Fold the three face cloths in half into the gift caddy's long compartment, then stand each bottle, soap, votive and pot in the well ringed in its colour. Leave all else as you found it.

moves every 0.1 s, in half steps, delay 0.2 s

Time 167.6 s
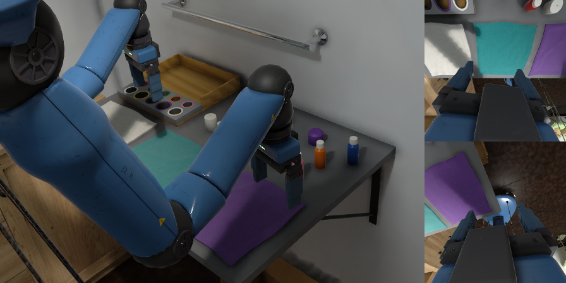C535 R510670443500600500555500416094e464630381 L437663544500600500554500416094e403629476

hold
R498502501500498500500 L502502496500502500500
R500504503500492500500 L504504492500506500500
R498506504500486500500 L508508487500510500500
R495510506500482500495 L512514482500514500495
R494514509500476500500 L515518477500520500500
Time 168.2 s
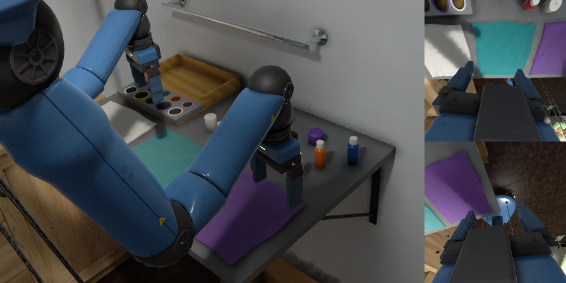C535 R510671444500600500559500419094e464630381 L438664543500600500551500414094e403629475

R495518511500470500493 L517520473500524500493
R495518514500468500500 L518524470500524500500
R494520512500468500493 L519524469500524500500
R494518512502468499500 L521524470500526500500
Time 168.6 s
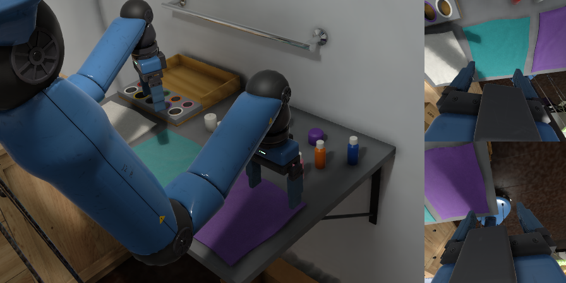C535 R509675446500600499575500434087e464630382 L442669537500600500536500407087e402631471

R494518512500468500500 L521524468500526500496
R494518512500468500500 L519524469500524500500
R494520512500468500496 L519524469499524498497
R494520512500468500500 L519524469499526498500
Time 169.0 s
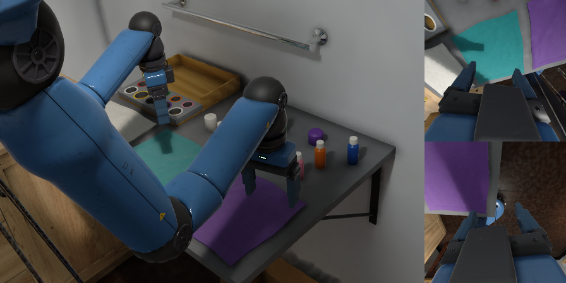C535 R507679449500600500589500454084e464629383 L446674530499600500517500401083e402632466

R495518514500468500500 L521522470500526500500
R494518512500466500497 L519524469500526500500
R494520512502466499495 L521524470500526500496
R494520512503468500500 L521522468500526500500
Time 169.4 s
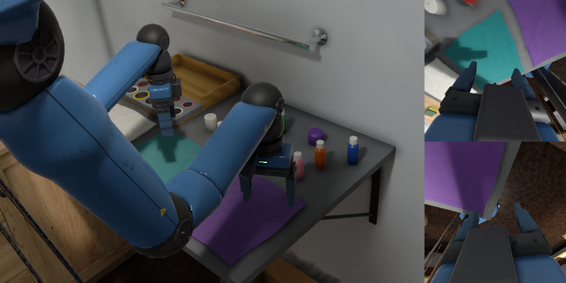C535 R506684452500600499598500478077e464629384 L451680524500600500497500400080e401633462

R495518511500468500500 L519522469500524500500
R495518511500468500500 L519524469499524498500
R494518512500468500496 L521524470499526498495
R493518515500468500500 L521524470500526500500
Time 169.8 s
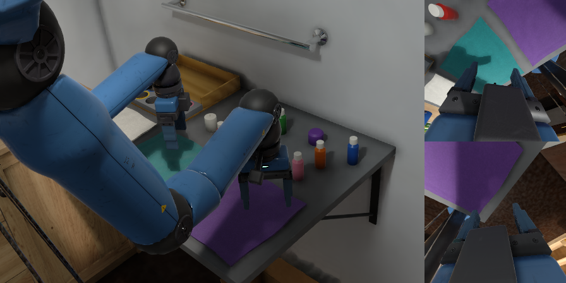C535 R505688454500600500600500503075e464628386 L455685517500600500478500403076e400634459

R495518514500468500497 L519524469500524500500
R494520512500468500500 L519524469500524500500
R494520512500468500500 L519524469502526499496
R494518512502468499500 L519522469499526498500
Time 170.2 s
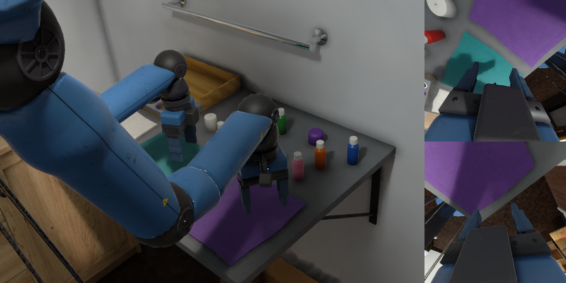C535 R504693457500600499596500528068e465627388 L460691510499600500459500409071e400634457

R494518512502468499496 L519522469499526498497
R494518512500468500500 L521522470500524500500
R494518512500468500500 L521524470500524500500
R495518511500470500500 L519522472500524500500
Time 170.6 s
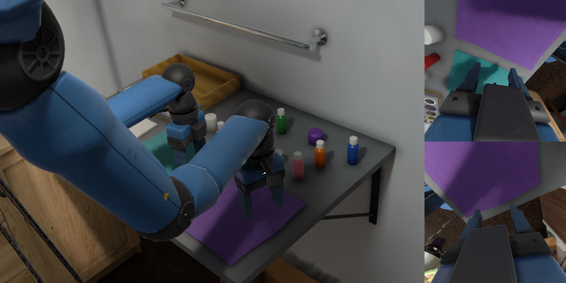C535 R502697460500600500586500551064e465626391 L464696503500600500442500419064e400634455

R497514510500476500500 L515518477500520500500
R497510507500482500500 L512512482499514498500
R496508505500486500497 L509508486499510498497
R498504504500492500500 L506506491500508500497
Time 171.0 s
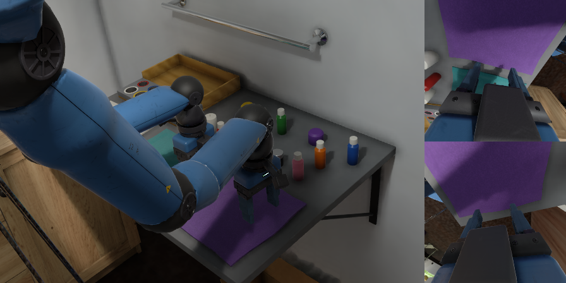C535 R502700462500600500575500566064e465625393 L468700498500600500430500428064e401634454

L500502497500504500497
L500500500500500500497
hold
hold
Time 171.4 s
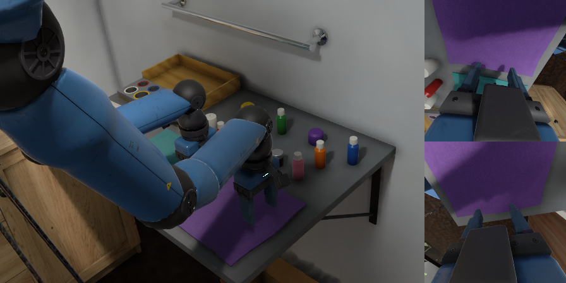C535 R501701463500600500572500569061e466625394 L468701497500600500428500431061e401634454

hold
R499506498 L499504498
R499512498 L498512501
R500518500 L498520501
R500524500 L500524500
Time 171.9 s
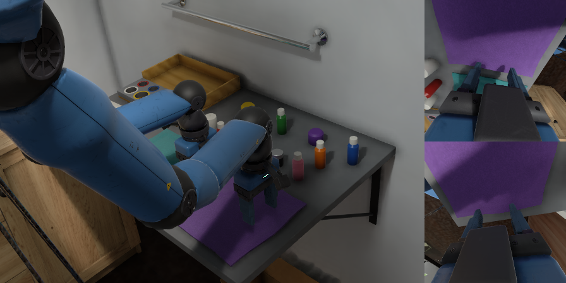C535 R501702462500600499572500569061e466625394 L468702497499600500428499431061e401634454

R500528500 L499526498
R500526500 L500526500
R498522501 L500524500
R498520501 L500520500
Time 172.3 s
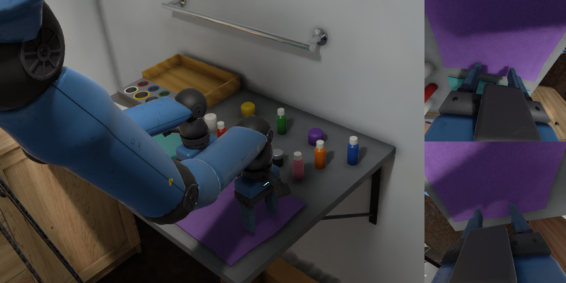C535 R501708463500600499572500569061e467623396 L468708497500600500428499431061e402634455

R500516500 L500516500
R500514500 L500514500
R500510500 L500510500
R500506500 L500506500
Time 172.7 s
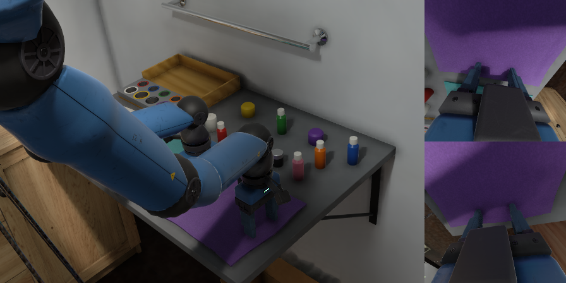C535 R501712463500600499572500569061e468622398 L468712497499600500428499431061e403634455

R500506500
L500506500
hold
hold
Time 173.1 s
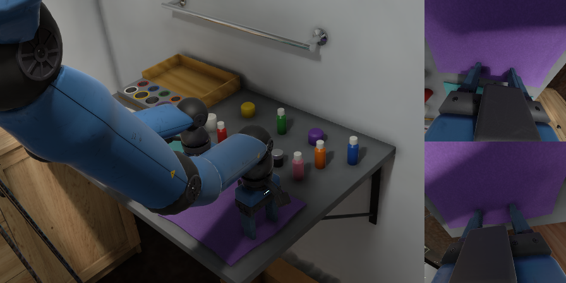C535 R501713463500600500572500569061e468622398 L468712497500600500428500431061e403634456

R500504500501498502492 L500506500500500500493
hold
R500504500500500500500
L500506500498500501504
L499506498498500501497
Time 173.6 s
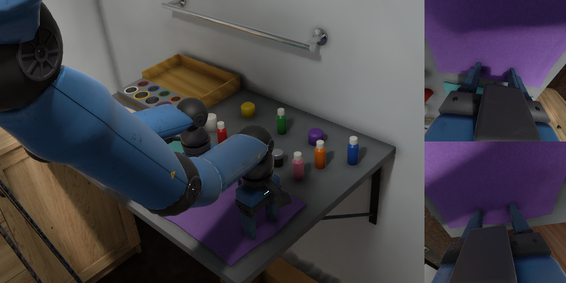C535 R501712463500600500572500569054e468622398 L468712497500600501428500431055e403634455

hold
R500504500500500500492 L499506498500500500490
hold
hold
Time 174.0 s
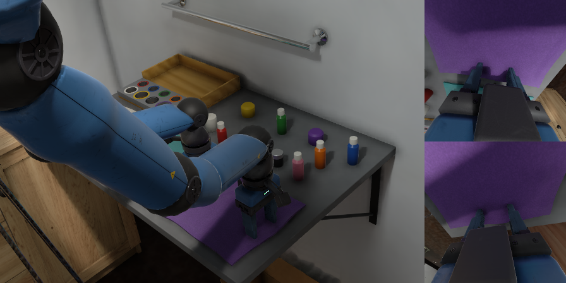C535 R501712463500600500572500569046e468622398 L468712497500600500428500431055e403634455

hold
R500504500500500500491 L498506501498500501492
hold
hold
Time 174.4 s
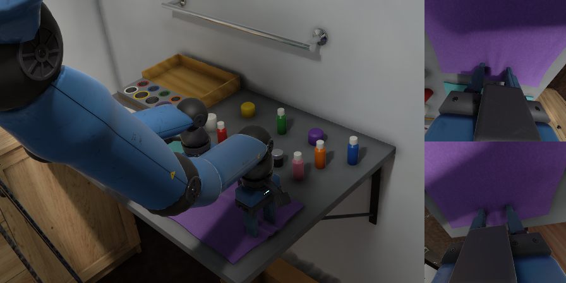C535 R501712463500600500572499569038e468622398 L468712497500600500428500431038e403634456

hold
R499504498498500501492 L497506500500500500492
hold
hold
hold
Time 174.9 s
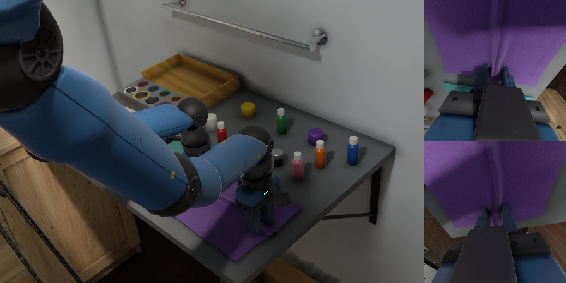C535 R501712463500600500572500569030e468622398 L468712497501600500428501431031e403634455

R500504500500500500491 L497506500498500501490
hold
hold
hold
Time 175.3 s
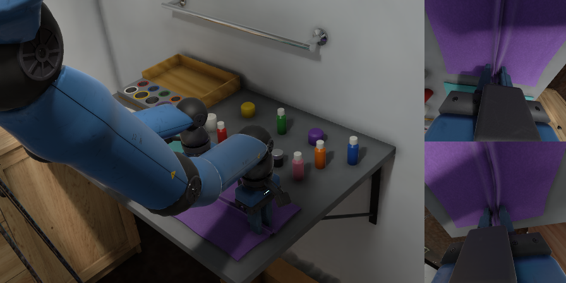C535 R501712463500600500572500569022e468622398 L468712497500600500428500431022e403634456

hold
hold
R501500502 L501500502500500500500
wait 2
L500502500
hold
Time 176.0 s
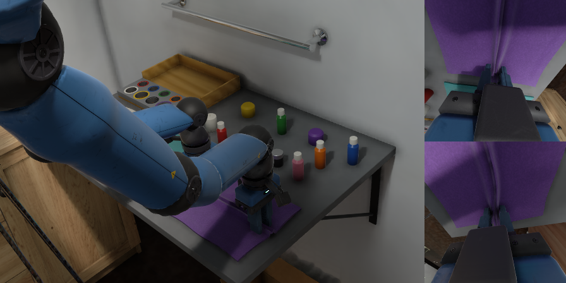C535 R501712463500600500572500569022e468622398 L468712497501600500428500431021e403634455

R500502500500500500492 L500502500500500500493
R500504500 L500504500
R500504500500500500490 L500504500500500500490
L500504500500500500492
R500504500500500500492 L500504500498500501494
R500504500500500500494
R500504500500500500495 L497504500500500500500
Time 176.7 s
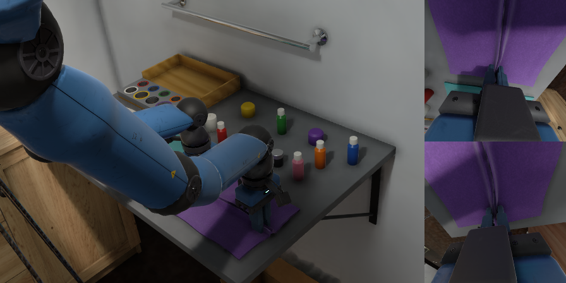C535 R501712463500600500572500569009e468622398 L469712497501600500428501431007e403634456

hold
hold
hold
hold
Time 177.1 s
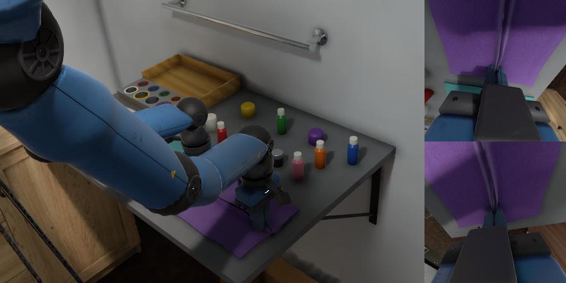C535 R501712463500600500572500569007e468622398 L469712497501600500428501431007e403634455

hold
R500498500 L500498500
R500492500502500499500 L500492500500500500500
R500484500 L498484501502500499500
R500474500503498498500 L497474500503500498500
R499466498502498496500 L499466498503500498500
R499462498502500496500 L500462500505500496500
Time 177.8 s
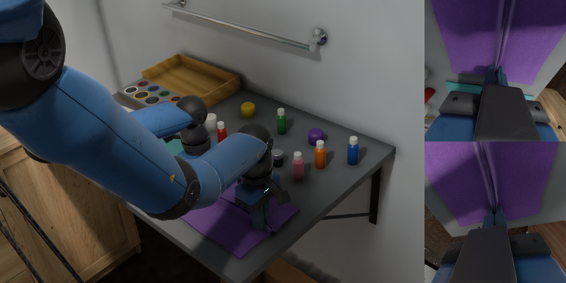C535 R501710463501600501572498569006e466624395 L469710497501600501428501431007e401634454

R500462500505500496500 L500462500505500496500
R500462500506500495500 L500462500504500495500
R500462500509500491500 L501460502509500491500
R501460502511498487500 L501460502512498489500
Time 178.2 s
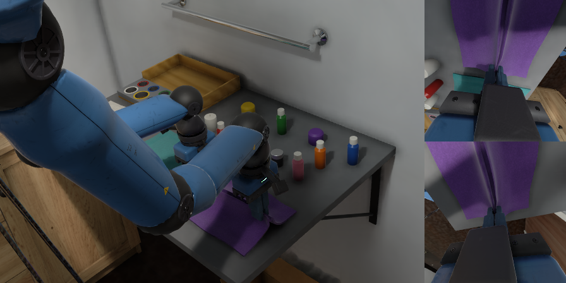C535 R501702463504600504572494569006e463627390 L468702497504600504428505431007e398635452

R501460502514498485500 L500462500514498485500
R503460500517500483500 L500460500517500483500
R502460499518500480500 L500460500519500482500
R500460500518500480500 L501460502519500482500
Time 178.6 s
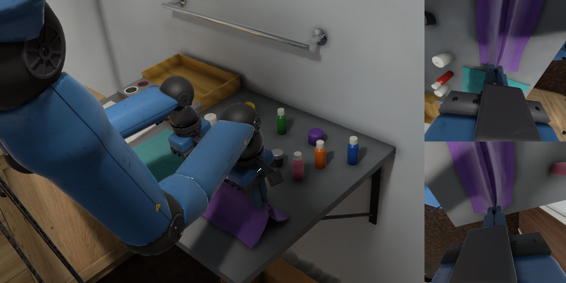C535 R501693464513598513571481568006e459630382 L469693497513598513429518432007e391635448

R500460500519500482500 L500460500519500482500
R499460498517500483500 L500460500519500482500
R499466498515500484500 L499466498515500484500
R499472498512500486500 L497472500512500486500
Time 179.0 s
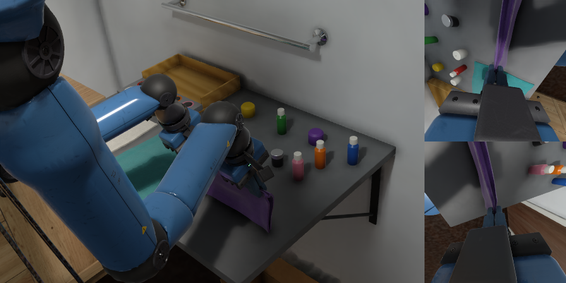C535 R501684463527593526567462564006e454633374 L469684497527593526433537436007e382635443

R500478500510500490500 L500478500509500489500
R500486500507500493500 L500484500507500493500
R500492500 L500492500
R500498500
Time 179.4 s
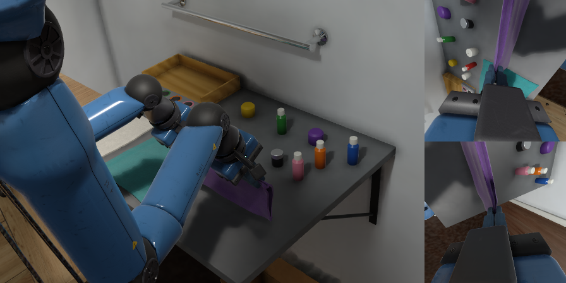C535 R501678463535587534563452561006e451634369 L469678497535587533437549439007e377635440

R500500500502500499500 L500500500502500499500
hold
hold
L500498500
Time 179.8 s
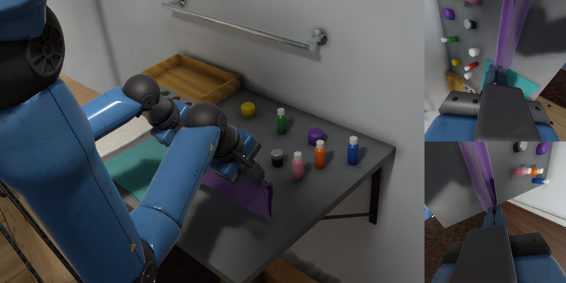C535 R501677463536587535562450560006e451634369 L468678497536587534438550440007e377635440

B501503501
B503510504
B505520509
B508530513
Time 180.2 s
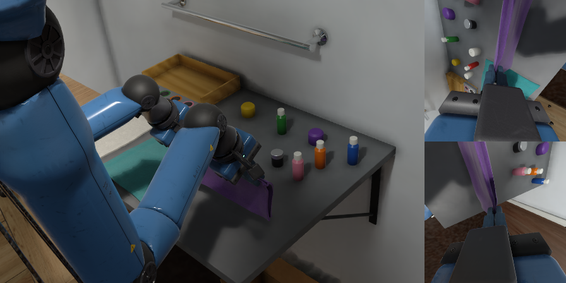C535 R501677464536587535562450560006e451634371 L468677498536587535438550440007e376635442

B510539516
B512546519
B513552522
B514558524
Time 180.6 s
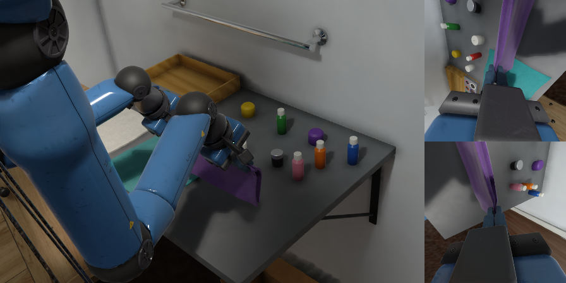C535 R493677482534587537560450563006e446634389 L459677514534587536440550437007e368635456

B515562525
B516564527
B516565528
B516565527
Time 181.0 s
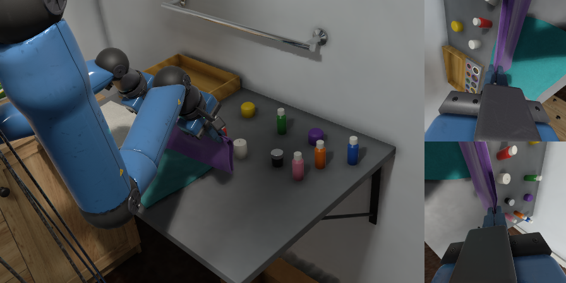C535 R476677514531587539555450567006e436634419 L440677544531587539445550433007e353635480

B516563526
B515560525
B514555524
B512549521
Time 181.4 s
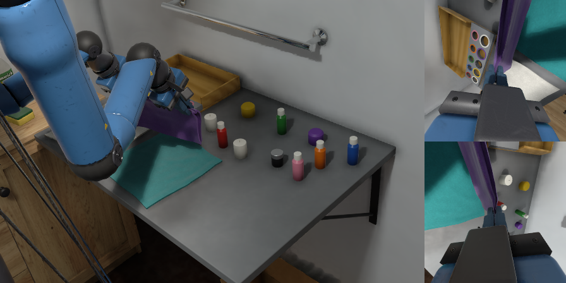C535 R455678549528587541549450571006e424634449 L417678575528587541451550428007e336635503

B511542518
B509535514
B507526511
B504516507
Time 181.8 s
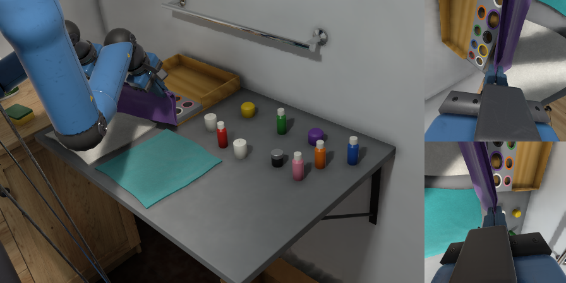C535 R438677572526587543545450574006e414634469 L398678596526587543456550426007e323635518

R504498495 B502507503
hold
hold
hold
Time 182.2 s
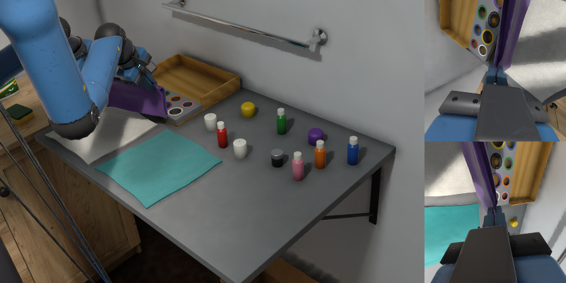C535 R433677579525587543543450575006e412634473 L392678602525587543457550425007e320635521

hold
hold
hold
hold
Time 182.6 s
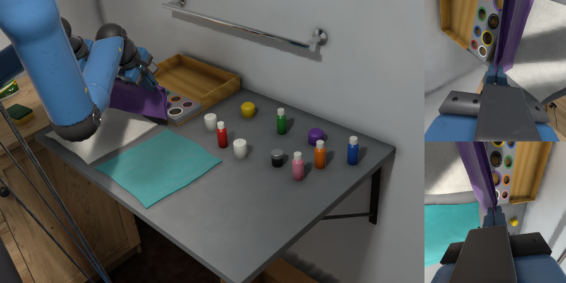C535 R434677578525586544543450575006e412634473 L393677601525587543457550425007e320635521

hold
hold
hold
R500498500
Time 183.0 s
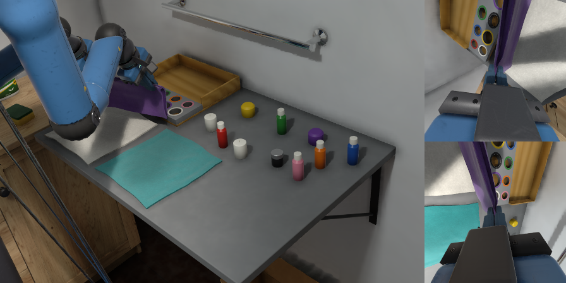C535 R433677578525586544543450575006e412634473 L393677601525587543457550425007e320635521

R498498501e501512502 L498498501e501512502
Re500522503 Le502524503
R500498500e501528504 Le502530503
Re501530504 Le505532504
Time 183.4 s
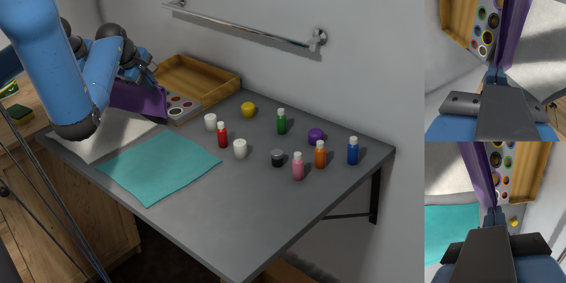C535 R433677578525587544543450575006e412637473 L393677601525587543457550425007e321637521

Re500534507 Le506536505
Re501538509 Le507540507
Re500538510 Le507542507
Re501538512 Le509540509
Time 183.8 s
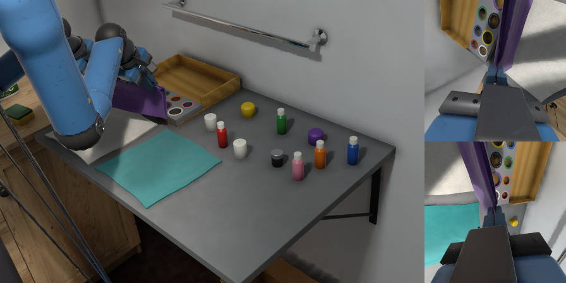C535 R434677578525586544543450575006e412644475 L393677601525587543457550425007e322645522

Re501534512 Le509538509
R500500500e500530510 Le509532509
Re501524509 L500500500e507528507
Re500518507 L500502500e506520505
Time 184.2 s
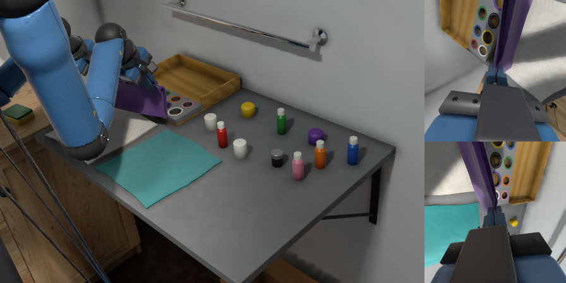C535 R433677578525586544543450575006e412652477 L393677601525587543457550425007e323654524

R500500500 Le504514505
hold
hold
hold
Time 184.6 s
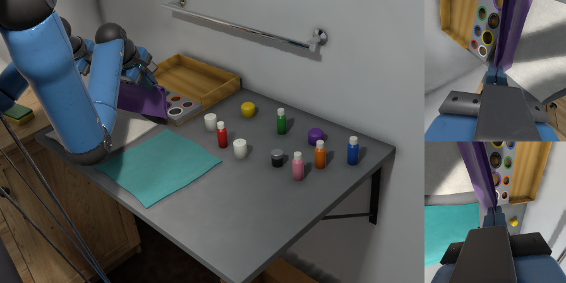C535 R433677578525586544543450575006e412655478 L393677601525587543457550425007e324657525

hold
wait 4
R500500500
R504500505502500499500 L505500506502500499500
R505500511503502498500 L510498517503502498500
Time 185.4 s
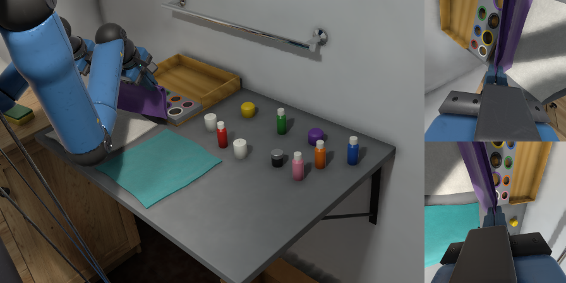C535 R433677578525586544543450575006e412655478 L393677601525587543457550425007e324657525

R507498517502506496500 L517498530503506498500
R511498522504508495500 L523500538505508496500
R517500530506508495500 L530500548505508494500
R521498536508510494500 L533500553507510493500
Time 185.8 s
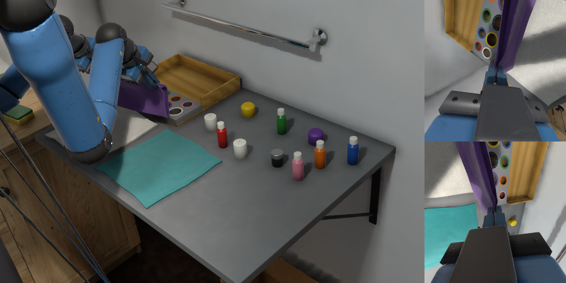C535 R435677581529585544545447572006e412654480 L396677607528585545455553428007e328657528

R524498537508512494500 L537498555508512494500
R526498536508512494500 L540498555508512494500
R530498538509510491500 L539498553508512494500
R529498541510510493500 L540498552510512493500
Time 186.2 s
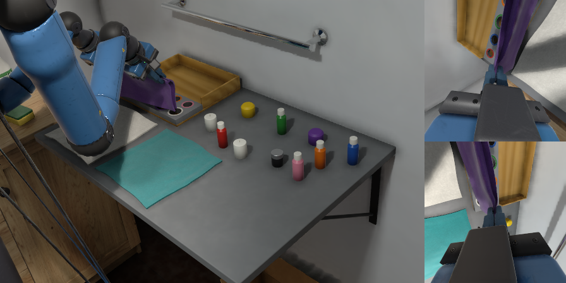C535 R440677589536581546549442565006e413653486 L404677619536581546451558435007e334657535

R531500539508512494500 L540498552510510493500
R533500538508512494500 L539498551508510494500
R534500540510512493500 L542498551508512494500
R537500540510512493500 L545498549510512493500
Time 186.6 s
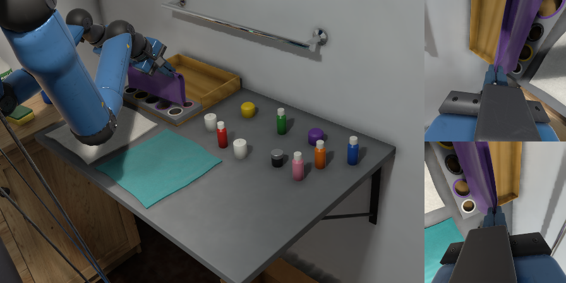C535 R447677598543577547551436557006e414650493 L413677631543577547449564443007e340655543

R538500542508508494500 L544500547510508493500
R539500543507504493500 L542502548507504493500
R542502544507502493500 L544502547507502493500
R546504546507500493500 L546504546510500493500
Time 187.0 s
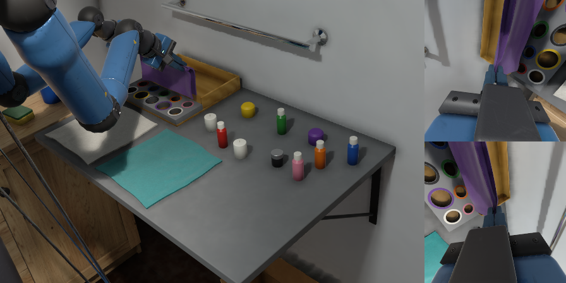C535 R456678608550572548551430550006e416646501 L423678642550572548449569450007e346652552

R548506546509500491500 L547508545509500491500
R548508546510500493500 L546510546507500493500
R545510542506500495500 L542508541506500495500
R540510538505500496500 L539508536505500496500
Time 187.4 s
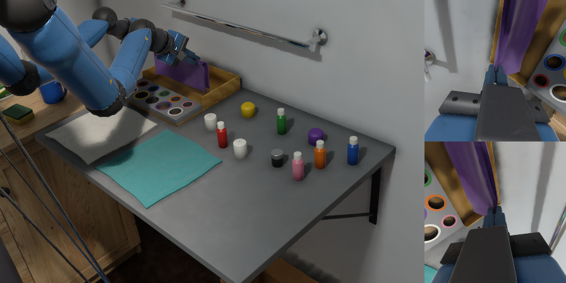C535 R466679618554567552548425546006e420641509 L434679653554566552452575454007e353648560

R535510534 L533510533
R528510529 L530512528
R525510524502500499500 L526512523
R522510521 L522510521
